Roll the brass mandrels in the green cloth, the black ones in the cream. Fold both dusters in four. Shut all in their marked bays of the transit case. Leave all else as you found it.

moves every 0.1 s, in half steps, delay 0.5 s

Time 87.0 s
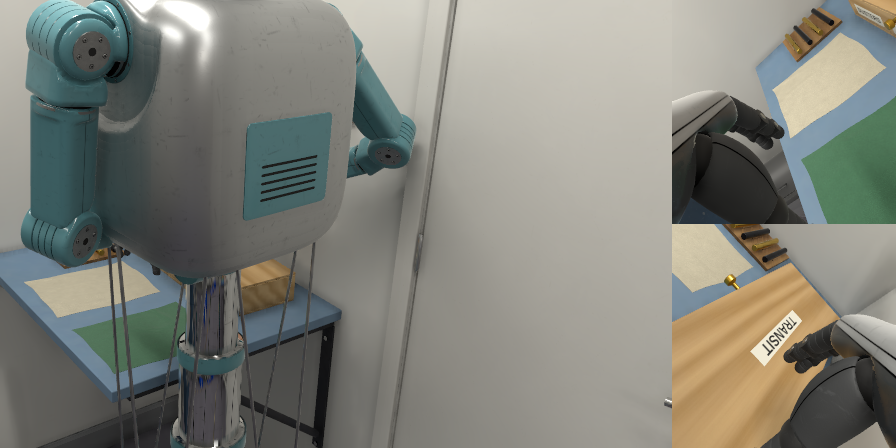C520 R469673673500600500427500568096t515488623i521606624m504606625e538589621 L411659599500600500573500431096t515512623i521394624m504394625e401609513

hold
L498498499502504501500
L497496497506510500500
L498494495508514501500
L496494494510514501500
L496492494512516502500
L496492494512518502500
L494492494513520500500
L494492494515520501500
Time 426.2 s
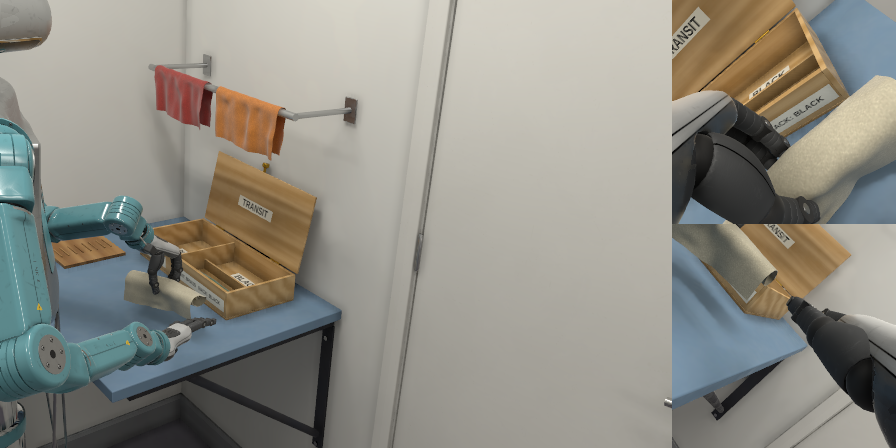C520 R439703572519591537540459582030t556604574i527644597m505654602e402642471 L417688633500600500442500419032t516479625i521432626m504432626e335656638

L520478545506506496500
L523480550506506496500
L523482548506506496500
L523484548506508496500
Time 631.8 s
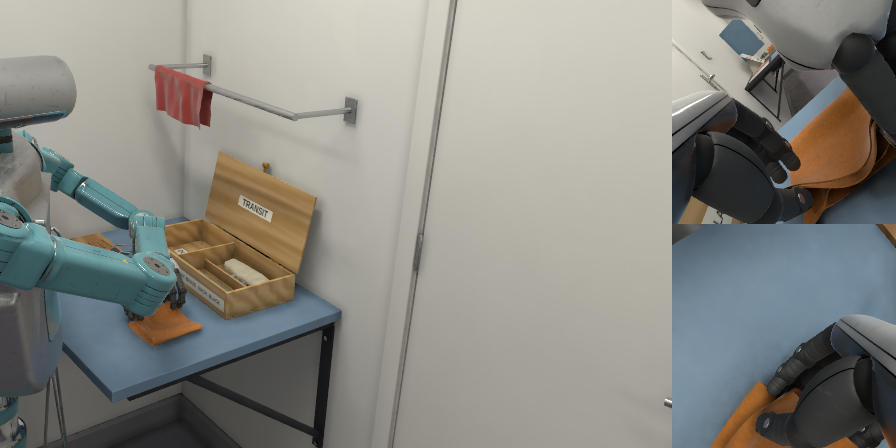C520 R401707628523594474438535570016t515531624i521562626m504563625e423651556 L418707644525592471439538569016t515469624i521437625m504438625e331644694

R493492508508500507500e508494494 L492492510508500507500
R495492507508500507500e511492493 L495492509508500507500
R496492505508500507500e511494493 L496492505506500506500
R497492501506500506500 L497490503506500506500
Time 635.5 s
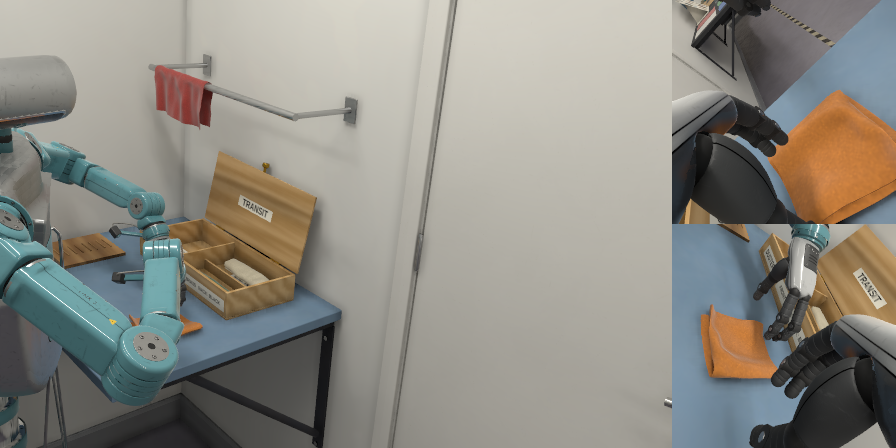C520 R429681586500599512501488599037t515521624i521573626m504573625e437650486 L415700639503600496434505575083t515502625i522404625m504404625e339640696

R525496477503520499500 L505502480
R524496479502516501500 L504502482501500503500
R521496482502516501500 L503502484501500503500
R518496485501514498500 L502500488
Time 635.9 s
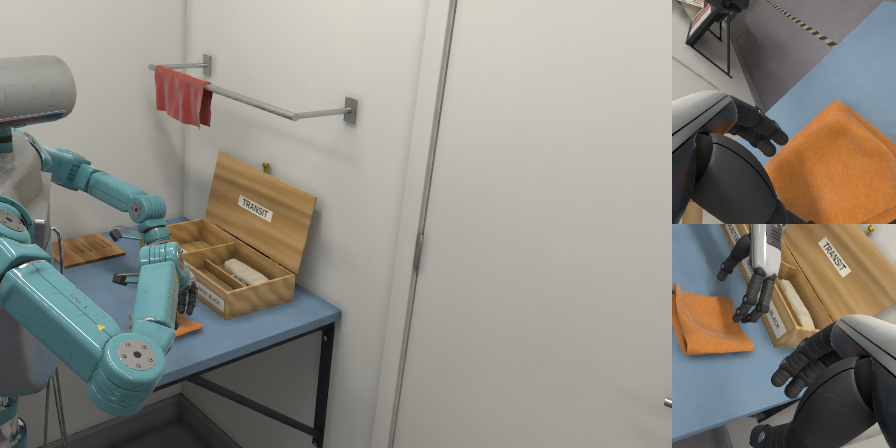C520 R436679579503599514519486597037t515521624i521573626m504573625e434649478 L417700634502600498434503575083t515502625i522404625m504404625e343644695

R510498491501508498500
R503500497 L501500498
hold
hold
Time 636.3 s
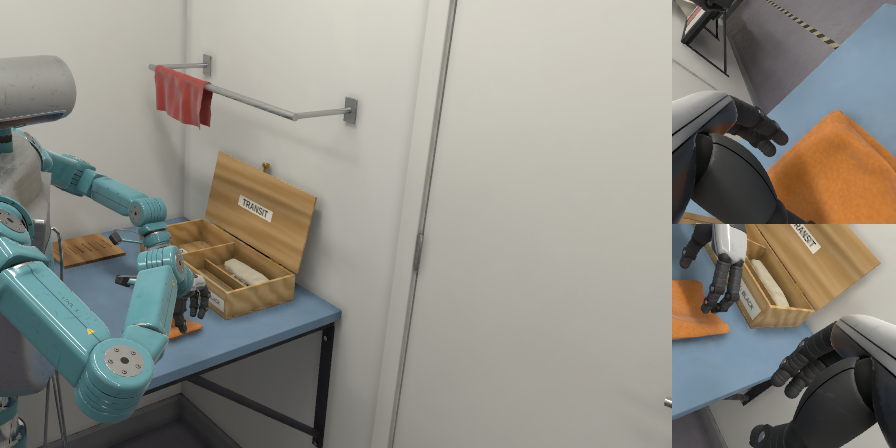C520 R442678574505599516533484593037t515521624i521573626m504573625e431648473 L417701630501600499434501575083t515502625i522404625m504404625e346647693

hold
L500506500
L500512500
L501516498
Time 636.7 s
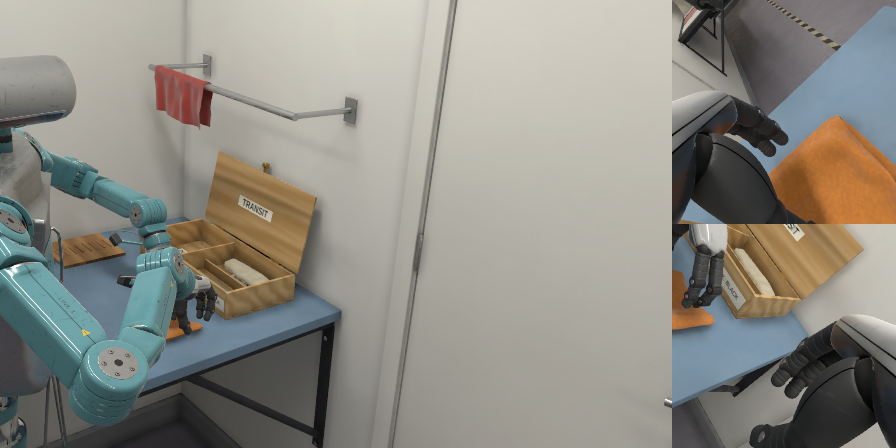C520 R444678572507598516539482590037t515521624i521573626m504573625e430648471 L418701628500600500434500575083t515502625i522404625m504404625e347648692

L501518498
L501520498
L501520498
L501520498
L501518498
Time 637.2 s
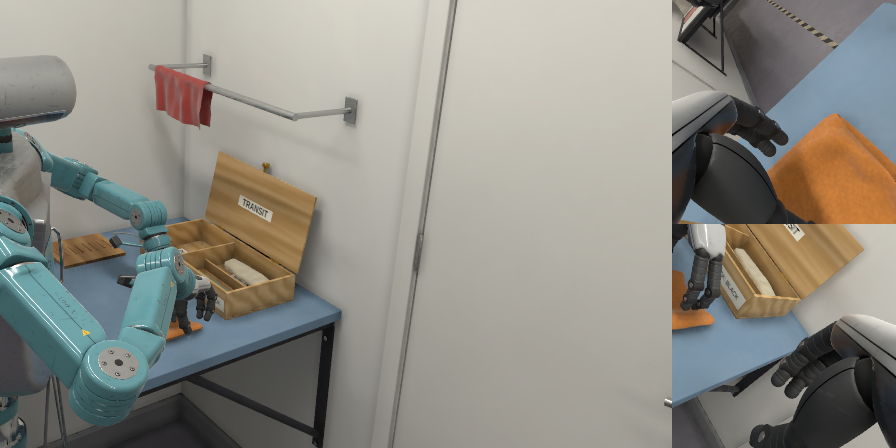C520 R444678572507598516539483590037t515521624i521573626m504573625e430648471 L418702628500600500433500575083t515502625i522404625m504404625e347649692

L501516498
L501514498498500499500
hold
hold
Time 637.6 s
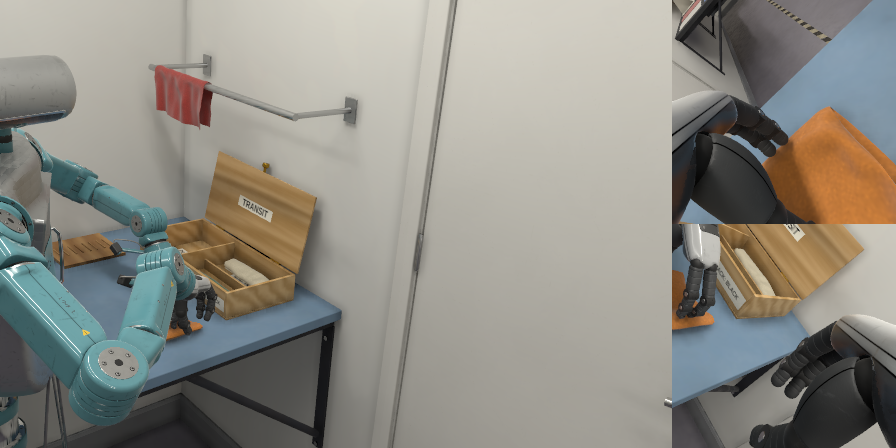C520 R444678572507598516539483590037t515521624i521573626m504573625e430648471 L418707628500600500434500575083t515502625i522404625m504404625e347650691

hold
L500502500
L500504500
Lm500499500
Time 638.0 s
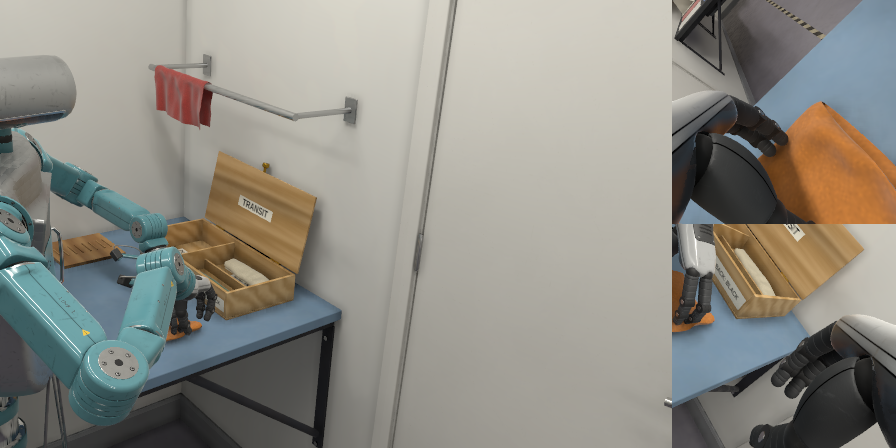C520 R444678572507598516539483590037t515521624i521573626m504573625e430648471 L418710627500600499434501575083t515502625i522404625m504404625e347652690

L500504500
hold
L500502500
L500502500
L500504500
L500506500
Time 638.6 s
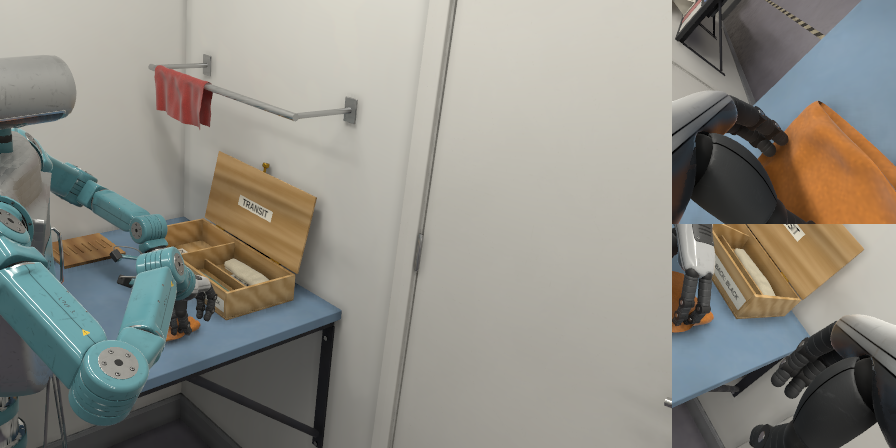C520 R444678572507598516539483590037t515521624i521573626m504573625e430648471 L418710627501600499434501575083t515502625i522404625m504404625e347652690

L500506500m500501500
hold
hold
hold
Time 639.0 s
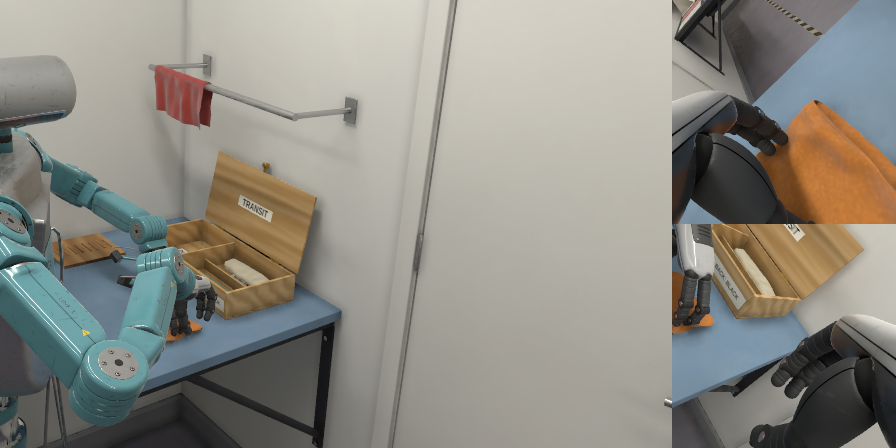C520 R444678572507598516539483590037t515521624i521573626m504573625e430648471 L418711627500600499434501575083t515502625i522404625m504403625e347652690

Lt500496500i500506500m500505500
L500504500
Lt500496500i500506500m500505500
L500504500t500495500i500506500m500505500
Lt500495500i500506500m500505500
Lt500495500i500506500m500505500
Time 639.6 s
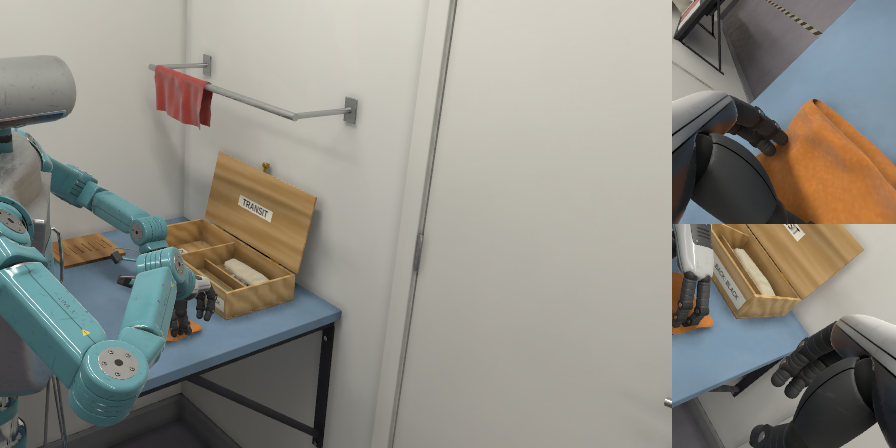C520 R444678572507598516539483590037t515521624i521573626m504573625e430648471 L418711627500600499434501575083t515503625i522404625m504404625e347653690

L500506500t500494500i500506500m500505500
Lt500494500i500506500m500505500
L500504500t501494500i500506500m500505500
Lt501493500i500505500m500505500
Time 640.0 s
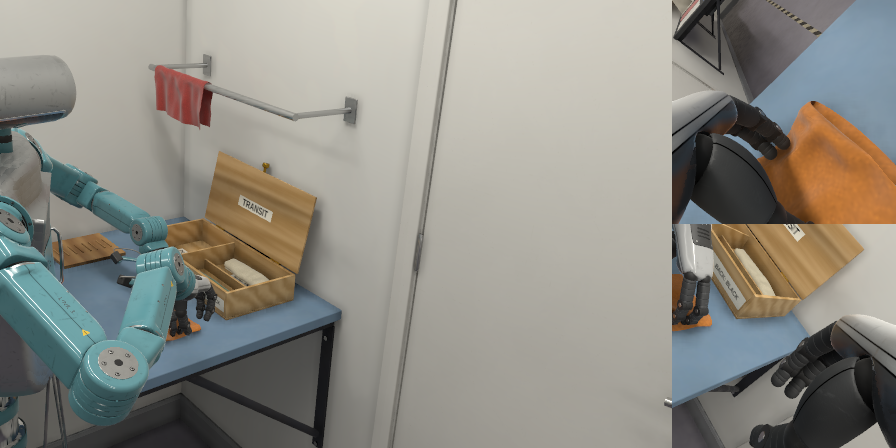C520 R444678572507598516539483590037t515521624i521573626m504573625e430648471 L418711627500600499434501575075t515501624i521411625m504409625e347653690

Lt501493500i500505500m500505500
Lt500493500i500505500m500505500
Lt500493500i500505500m500505500
Lt500493500i500505500m500505500
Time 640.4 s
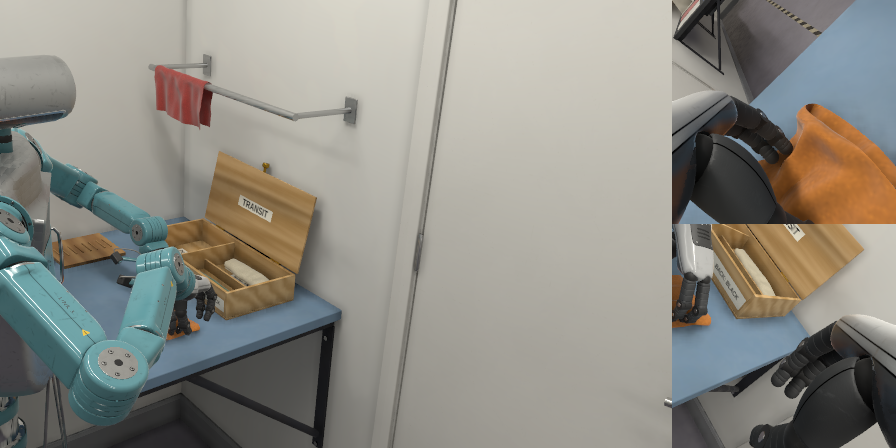C520 R444678572507598516539483590037t515521624i521573626m504573625e430648471 L418712627500600499434501575066t514497624i521418625m504415625e347653690

Li500504500m500505500
Lt501494500i500504500m500505500
Lt501494500i500504500m500505500
Li500504500m500505500
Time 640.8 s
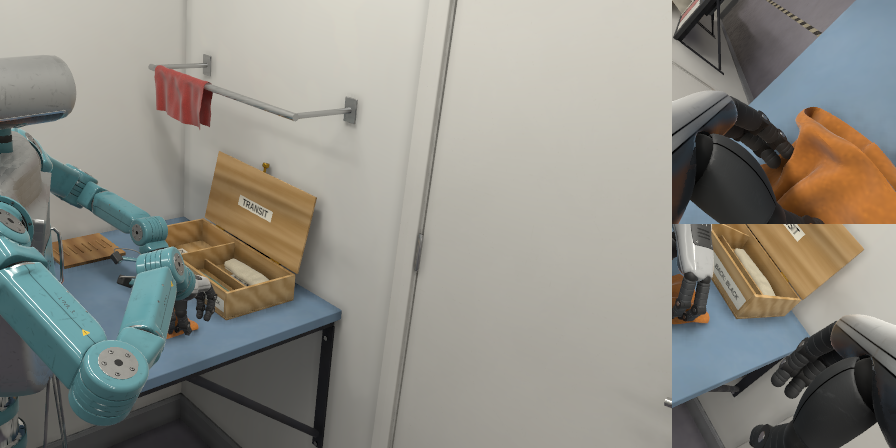C520 R444678572507598516539483590037t515521624i521573626m504573625e430648471 L418711627500600499434501575055t515492624i521423625m504421625e347653690

Lt500495500i500504500m500505500
Lt500495500i500504500m500504500
Lt500495500i500504500m500504500
Lt501495500i500504500m500504500
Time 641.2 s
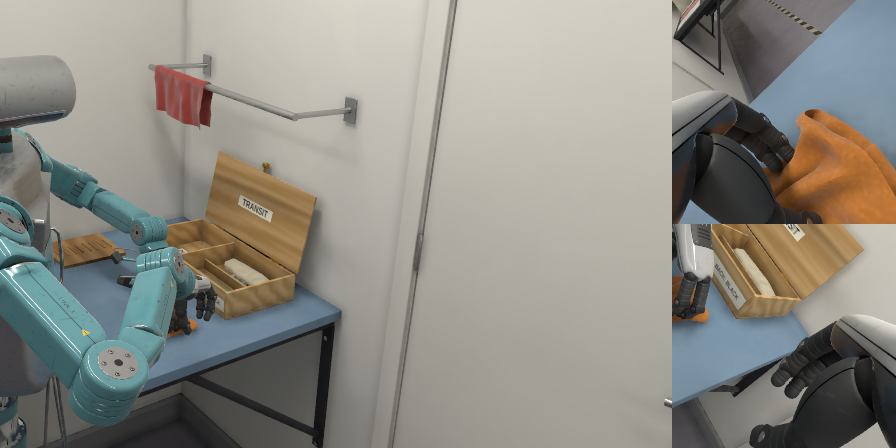C520 R444678572507598516539483590037t515521624i521573626m504573625e430648471 L418711627500600499434501575045t514488624i521428625m504426625e347653690

Lt501495500i500505500m500504500
Lt501495500i500505500m500504500
L499504502t500495500i500505500m500505500
Lt500494500i500505500
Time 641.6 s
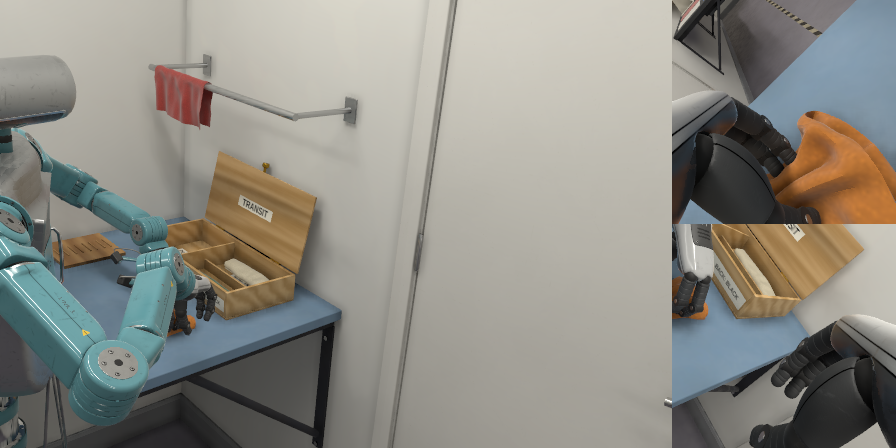C520 R444678572507598516539483590037t515521624i521573626m504573625e430648471 L418711627500600499434501575037t515484624i521433625m504432625e347653690

Li500505500m500505500
Lt500494500i500506500m500505500
Lt501494500i499506500m500505500
Lt501493500i499507499m500505500
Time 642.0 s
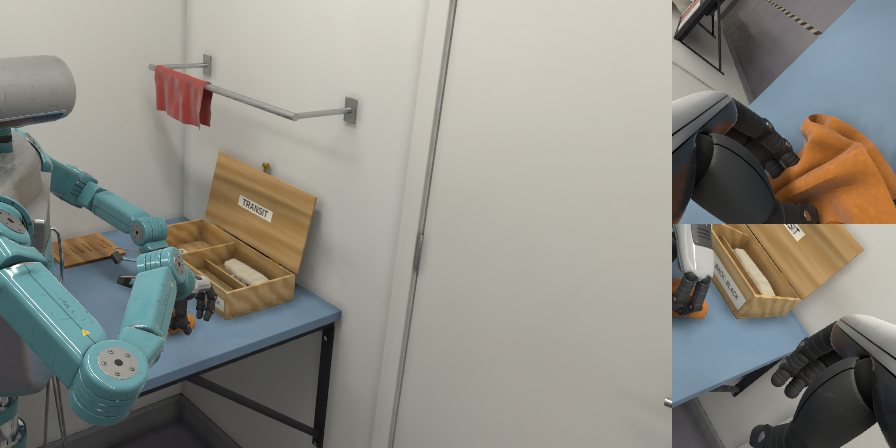C520 R444678572507598516539483590037t515521624i521573626m504573625e430648471 L418711627500600499434501575030t515481624i522438625m504436625e347653690

Lt501493500i500508499m500506500
Lt501498500i500508499m500506500
Li500507498m500506499
L497506501m500507499
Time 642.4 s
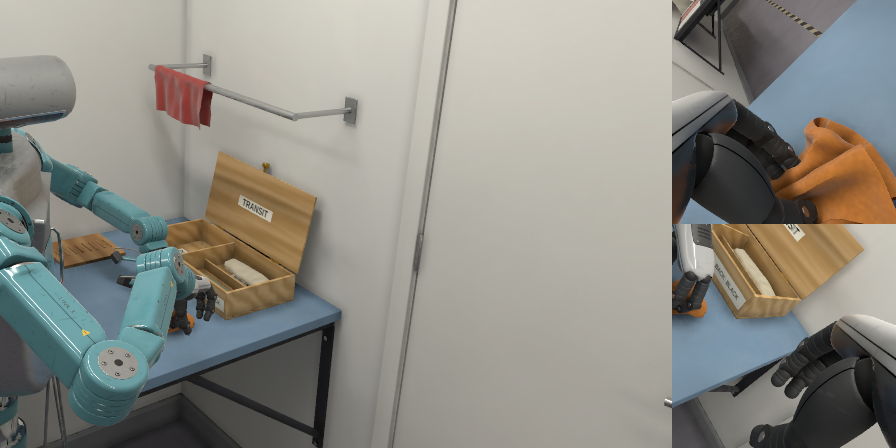C520 R444678572507598516539483590037t515521624i521573626m504573625e430648471 L418711627500600499434501575022t514479624i522442626m504441625e347653690

Li500502499m500507499
L497504501t501489499i499503499m500502499
Lt501484497i499507498m501503498
L499506502t501479495i498510496m501504497
